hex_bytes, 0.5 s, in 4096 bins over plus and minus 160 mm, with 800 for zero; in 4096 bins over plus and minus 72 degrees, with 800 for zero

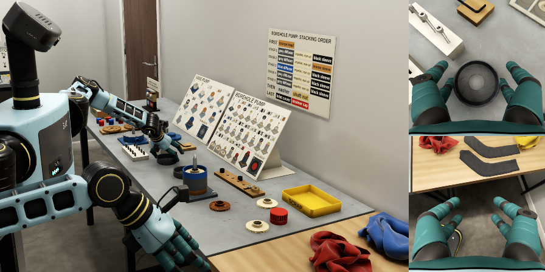R -24 467 725, 62 77 18, 27 0 -96, 56, tips 19 -36 131, 19 36 131, -19 36 131, -19 -36 131. L -154 671 1863, 25 77 59, 92 0 -39, 99, tips 19 58 131, 19 -57 131, -19 -50 133, -19 49 133. Base. Camera 708, 0 30 95, 100 0 0

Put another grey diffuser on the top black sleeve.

8008008008008008007D5800800800800800800800800800800800800843A264637D67FB8361AC800800800800800800800800800800800800800800800
